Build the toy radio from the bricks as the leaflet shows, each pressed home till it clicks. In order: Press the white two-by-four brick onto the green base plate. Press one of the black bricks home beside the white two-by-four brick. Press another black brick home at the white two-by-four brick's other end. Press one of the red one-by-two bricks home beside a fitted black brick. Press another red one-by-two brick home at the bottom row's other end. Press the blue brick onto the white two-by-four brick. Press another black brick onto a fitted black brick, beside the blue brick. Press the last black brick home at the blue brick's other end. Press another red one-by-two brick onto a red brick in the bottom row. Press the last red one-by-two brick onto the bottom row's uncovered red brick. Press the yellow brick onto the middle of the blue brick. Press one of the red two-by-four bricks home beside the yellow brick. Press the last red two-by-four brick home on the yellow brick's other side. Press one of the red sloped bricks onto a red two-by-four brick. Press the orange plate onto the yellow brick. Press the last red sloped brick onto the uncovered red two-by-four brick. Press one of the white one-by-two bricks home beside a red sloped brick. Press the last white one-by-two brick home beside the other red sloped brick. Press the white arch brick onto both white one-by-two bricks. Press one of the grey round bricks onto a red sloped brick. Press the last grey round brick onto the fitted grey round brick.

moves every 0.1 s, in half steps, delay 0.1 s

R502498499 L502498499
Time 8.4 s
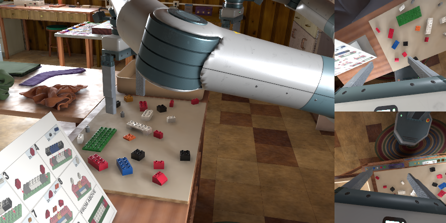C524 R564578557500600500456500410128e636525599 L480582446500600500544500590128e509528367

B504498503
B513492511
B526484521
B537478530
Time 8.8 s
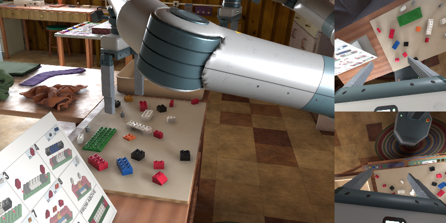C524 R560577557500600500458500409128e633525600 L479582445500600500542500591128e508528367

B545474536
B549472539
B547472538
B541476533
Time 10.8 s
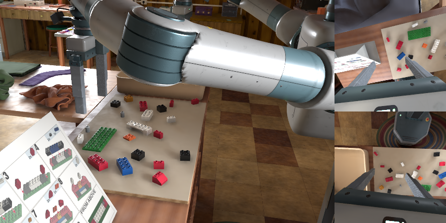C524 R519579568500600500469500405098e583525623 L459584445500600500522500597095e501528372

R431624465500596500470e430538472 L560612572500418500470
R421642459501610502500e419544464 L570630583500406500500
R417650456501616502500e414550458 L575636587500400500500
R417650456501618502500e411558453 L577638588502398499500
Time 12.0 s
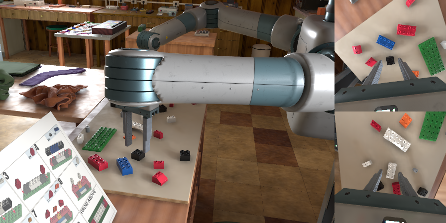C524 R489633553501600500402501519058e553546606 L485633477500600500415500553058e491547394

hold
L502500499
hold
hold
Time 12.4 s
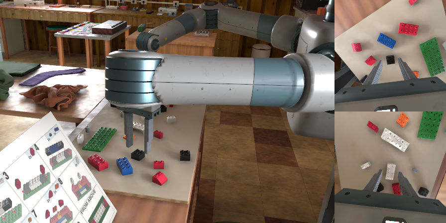C524 R489634553500600500402500521058e552547606 L485634477500600500414500551058e491548394

hold
L502496499
R504496498
hold
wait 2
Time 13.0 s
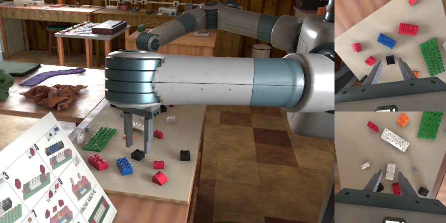C524 R489634553500600500402500521058e552547606 L485634477500600500414500551058e491548394

R502510499
R502524499499500503500
R502532499
R502532499
R500522500
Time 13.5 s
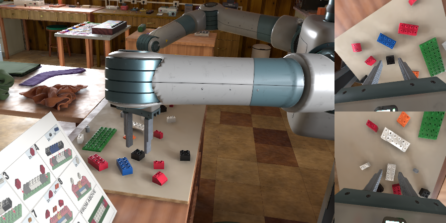C524 R489637553500600500402500521058e552548606 L485634477500600500414500551058e491548394

R500512500
hold
R502502499
hold
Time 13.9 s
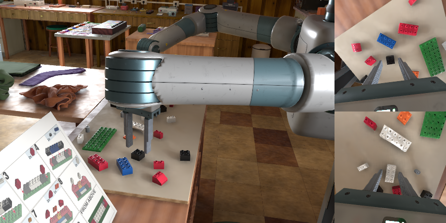C524 R488640553499600500402499521058e552550606 L485634477500600500414500551058e491548394

hold
hold
R502498499500500500460
R502498499500500500460
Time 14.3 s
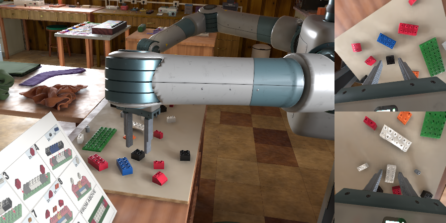C524 R489640553499600500402499521058e552550606 L485634477500600500414500551058e491548394

R502498499500500500460
hold
R501492497
R497466490
R486438478
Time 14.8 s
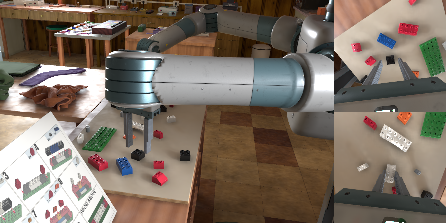C524 R488640553499600500402500521030e552550606 L485634477500600500414500551058e491548394

R458430443502500499500
R427440408e422472406
R402462374
R389478358500498500500
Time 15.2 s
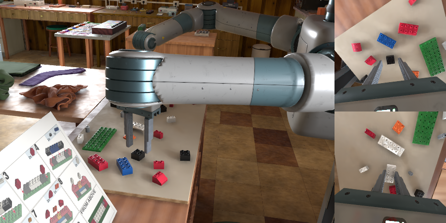C524 R484631547500600500402500521030e547546600 L485634477500600500414500551058e491548394

R387490352
R389498355
R399506364
R407512380
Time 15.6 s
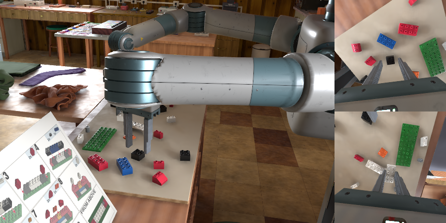C524 R466629525501600500402501521030e532547577 L485634477500600500414500551058e491548394

R423520401502498504500
R440526423
R463526452
R482524476
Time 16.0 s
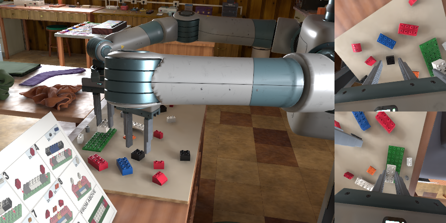C524 R453632508501600500402501520030e523551554 L485634477500600500414500551058e491548394

R494518494499500503500
R500508500
hold
hold
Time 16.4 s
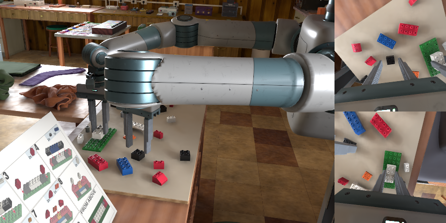C524 R450635504500600500402500520030e522554549 L485634477500600500414500551058e491548394

hold
R504498503
hold
hold
hold
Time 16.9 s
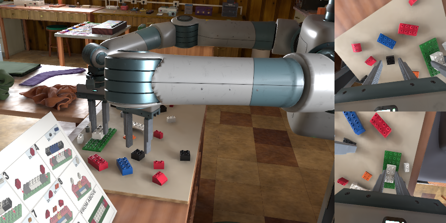C524 R450635504500600500402500520030e522554549 L485634477500600501414500551058e491548394

hold
R504498503
hold
hold
R504498503
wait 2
R503512501 L503498501498500501500
R503524501498500501500 L504498500
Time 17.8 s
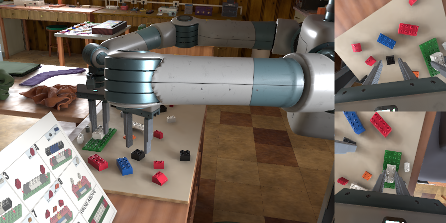C524 R450635505500600500402500520030e522554550 L485634477500600501414500551058e491548394

R502522504
R498510505
R500502500
R502502495
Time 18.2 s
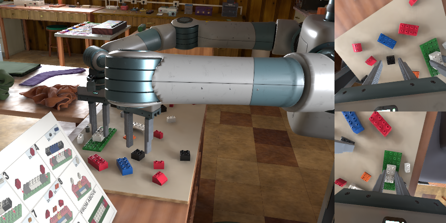C524 R450638505500600499402500520030e522556550 L486634477500600500414500551058e491548394

R505502497
R508502502 L501500502
R505504504 L501510502
R497506504 L499522503
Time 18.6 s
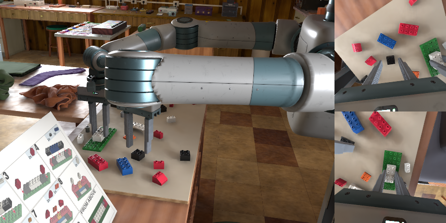C524 R450638505499600500402499520030e522556550 L485634477500600500414500551058e491548394

R499518503 L499530503
R503532501 L499530503
R503546501 L498524501
R503556501 L498516501
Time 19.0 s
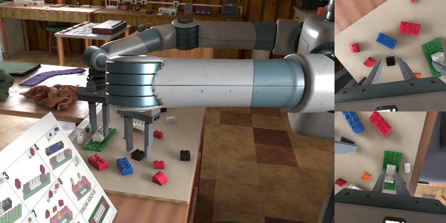C524 R450638505500600500402500520030e522556549 L485638477500600500414500551058e491550395

R503556501
R503554501 L498504501
hold
hold
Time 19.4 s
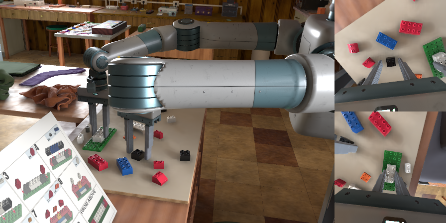C524 R450639505500600499402500520030e522557548 L486640477500600500414500551058e491552395

hold
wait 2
L496500502
L495502503
hold
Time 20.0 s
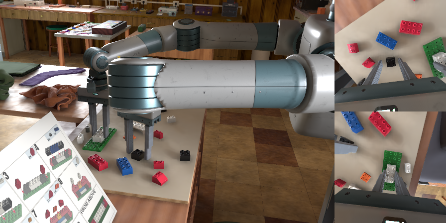C524 R450639505500600499402500520030e522558548 L486640477500600500414500551058e491552395

hold
L496500502
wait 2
R503528501
R504504500
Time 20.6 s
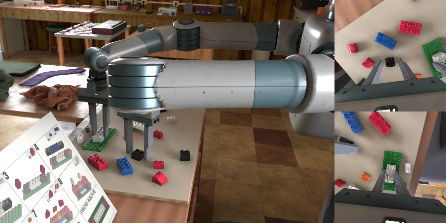C524 R450639505499600499402500520030e522558548 L485640477500600500414500551058e491552396

R504500500
hold
hold
R504500500
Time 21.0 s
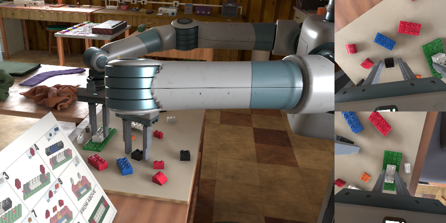C524 R450639505500600499402500520030e522557549 L484640477500600500414500551058e491552396

hold
hold
hold
R504498500500500500528 L503500501500500500460
L503500501500500500460
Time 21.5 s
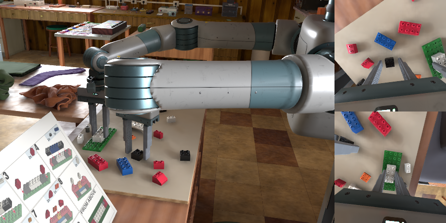C524 R450639505500600499402500520030e522556550 L485640477500600500414500551058e491551395

L503500501500500500460
R503498501 L503500501500500500490
R501496502 L503500501500500500490
R501486502 L503500501500500500490
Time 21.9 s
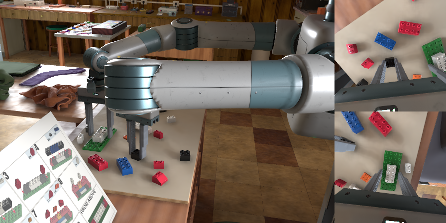C524 R451639505500600499402500520058e522556550 L485640477500600500414500551030e491551395

R505472504
R516456516500496500500 L500500500
R532448537500490500500
R558452569500480500500
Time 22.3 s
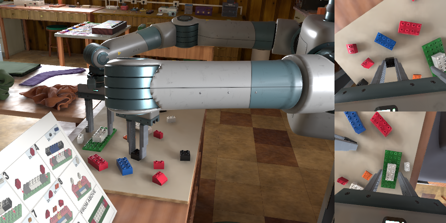C524 R451635506500600500402500519058e523554551 L485640477500600500414500551030e491551395

R579462598500472500500e542458632
R597476620499464498500e558466653 L503500501
R606484631499462498500 L501494502
R612494635501460497500 L497470504
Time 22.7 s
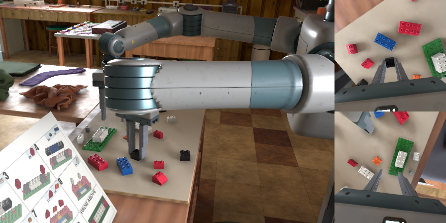C524 R462629520499600500400499504058e528548569 L484640477500600500414500551030e491552395

R613500637501460497500 L486442508500496500500
R613506637501460497500 L451430522500486500500
R613510637501460497500 L411436537498476501500e495468549
R609514634501460497500 L378454553498468501500
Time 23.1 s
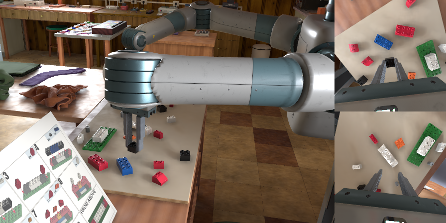C524 R479629541499600500401499483058e541545593 L481633479500600500412500548030e491548395

R604518628501462497500 L363470558498464501500
R595520617501464497500 L369486556501466502500
R587520601500468500500e589508575 L381498549501468502500
R573520583500474500500 L401510540502474504500
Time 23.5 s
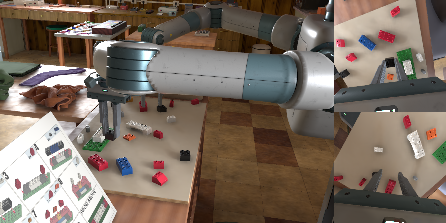C524 R494631560500600500407500464058e558547611 L460628488501600499405502531030e489547407

R559516566500480500500 L419516531500478504500
R539512542 L447522520
L471522509
R508502507 L490516503
